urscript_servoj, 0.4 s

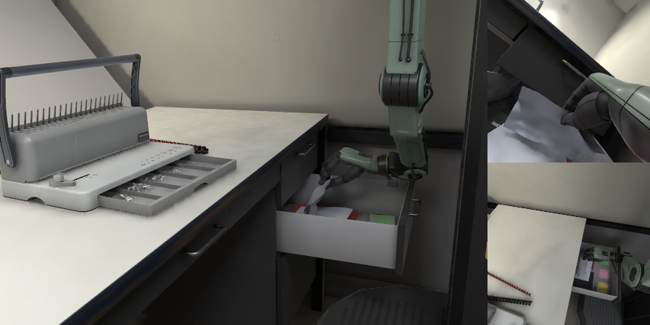R joints 96 -3 52 81 -90 -132, 303 -226 148, 72 0 -69, 69 0 72, 0, tips 20 47 150, 28 64 151, 5 61 151, -16 59 146. Torso joints 589. Camera -13 1172 619, 37 -89 -27, -92 -38 -3
servoj([1.6832, -0.0551, 0.9083, 1.4076, -1.5778, -2.2992])
rq_move(255)
set_thumb([0.020, 0.047, 0.150])
set_index([0.028, 0.064, 0.151])
set_middle([0.005, 0.061, 0.151])
set_ring([-0.016, 0.059, 0.146])
set_torso([0.589])

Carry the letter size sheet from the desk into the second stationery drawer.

servoj([1.6322, -0.0019, 0.7674, 1.4388, -1.5214, -2.3805])
set_thumb([0.020, 0.059, 0.146])
set_index([0.027, 0.056, 0.148])
set_middle([0.006, 0.056, 0.149])
